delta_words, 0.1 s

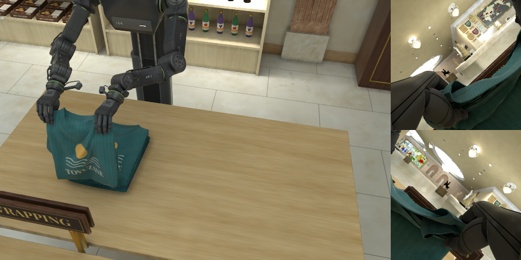R -516 923 950, -7 82 -57, -10 -58 -81, 6, tips 14 25 105, 18 44 106, 7 44 106, -11 39 103, -23 40 92. L -330 923 907, -19 82 -54, 26 58 77, 7, tips 13 -24 105, 18 -44 106, 3 -43 107, -11 -41 103, -23 -40 92. Base. Camera 2055, 1 71 70, 100 -1 0

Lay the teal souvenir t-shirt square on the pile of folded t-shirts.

R right 2 down 16 away 13 tipaway 0 close 6t504539479i497478490m496488494r500499499l500500500 L right 3 down 16 away 13 tipaway 0 close 6t504462481i496524488m501513493r501502500l500500500 B500500500
